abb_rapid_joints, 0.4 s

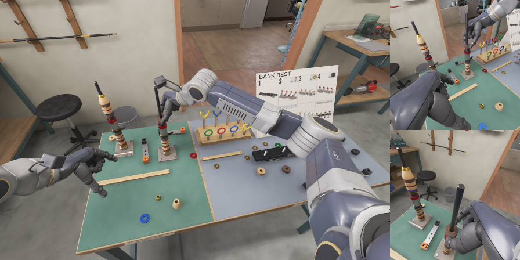R joints 26 77 -75 78 64 -57 55, 619 -1 218, -4 47 -88, 100 9 0, 16, tips 15 24 125, 15 66 126, 7 45 63, -10 43 56, -22 42 51. L joints 79 67 -82 123 75 -63 40, 417 166 207, -7 -46 -88, -99 15 0, 64, tips 15 7 124, 15 -101 125, 6 -44 74, -10 -40 66, -21 -39 60. Torso joints 584. Base. Head -12 45. Camera 113 -16 646, 69 -15 -71, -21 -98 0
T_ROB_R: MoveAbsJ [25.8,76.7,-74.7,77.9,63.7,-57.2,54.9], vmax, fine, tool0;
T_ROB_R: g_MoveTo 16.3;
T_ROB_R: Set_thumb [15.5,24.1,124.6];
T_ROB_R: Set_index [15.4,66.0,125.6];
T_ROB_R: Set_middle [6.8,44.8,62.7];
T_ROB_R: Set_ring [-10.0,43.3,55.8];
T_ROB_R: Set_little [-22.0,41.9,50.6];
T_ROB_L: MoveAbsJ [79.3,67.1,-81.9,122.6,75.3,-63.3,39.8], vmax, fine, tool0;
T_ROB_L: g_MoveTo 63.8;
T_ROB_L: Set_thumb [15.1,6.5,124.5];
T_ROB_L: Set_index [15.3,-101.0,125.1];
T_ROB_L: Set_middle [6.4,-43.7,73.9];
T_ROB_L: Set_ring [-9.8,-40.3,66.0];
T_ROB_L: Set_little [-21.1,-38.7,59.6];
Set_torso [583.9];
Set_base [0.0,0.0,0.0];
Set_head [-11.9,45.1];

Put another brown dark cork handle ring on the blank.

T_ROB_R: MoveAbsJ [36.0,76.1,-74.8,84.4,62.3,-59.5,57.6], vmax, fine, tool0;
T_ROB_R: g_MoveTo 27.9;
T_ROB_R: Set_thumb [15.1,13.8,124.5];
T_ROB_R: Set_index [15.1,78.1,125.4];
T_ROB_R: Set_middle [6.8,43.8,67.7];
T_ROB_R: Set_ring [-10.0,41.3,58.9];
T_ROB_R: Set_little [-22.0,39.9,54.6];
T_ROB_L: MoveAbsJ [80.6,60.2,-92.4,117.9,79.5,-59.5,17.5], vmax, fine, tool0;
T_ROB_L: g_MoveTo 36.2;
T_ROB_L: Set_thumb [15.1,-12.4,112.3];
T_ROB_L: Set_index [16.3,-77.8,107.9];
T_ROB_L: Set_middle [6.5,-43.3,73.3];
T_ROB_L: Set_ring [-9.9,-40.5,65.1];
T_ROB_L: Set_little [-20.8,-38.7,59.6];
